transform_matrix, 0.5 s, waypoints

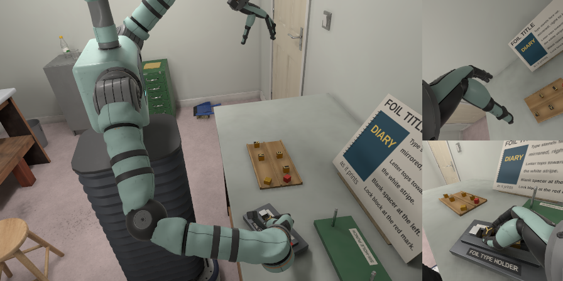R 362 -419 894, -18 74 -65, 98 22 -3, 8, tips 12 25 104, 13 54 105, 6 38 53. L 465 -53 1310, 0 0 -100, -100 0 0, 81, tips 13 10 103, 18 -89 104, 3 -90 105. Base. Camera 140 -924 1554, 13 82 -56, 97 -22 -10
right matrix: -0.123 0.975 -0.183 0.362 0.641 0.219 0.736 -0.419 0.758 -0.027 -0.652 0.894; gripper: 0.008; thumb: 0.012 0.025 0.104; index: 0.013 0.054 0.105; middle: 0.006 0.038 0.053
left matrix: 0.000 -1.000 0.001 0.465 -1.000 0.000 0.002 -0.053 -0.002 -0.001 -1.000 1.310; gripper: 0.081; thumb: 0.013 0.010 0.103; index: 0.018 -0.089 0.104; middle: 0.003 -0.090 0.105
base: 0.000 0.000 0.000

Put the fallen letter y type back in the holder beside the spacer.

right matrix: -0.123 0.975 -0.183 0.359 0.640 0.219 0.736 -0.406 0.758 -0.027 -0.651 0.895; gripper: 0.000; thumb: 0.013 0.032 0.102; index: 0.014 0.045 0.103
left matrix: 0.000 -1.000 0.000 0.465 -1.000 0.000 0.001 -0.053 -0.001 0.000 -1.000 1.310
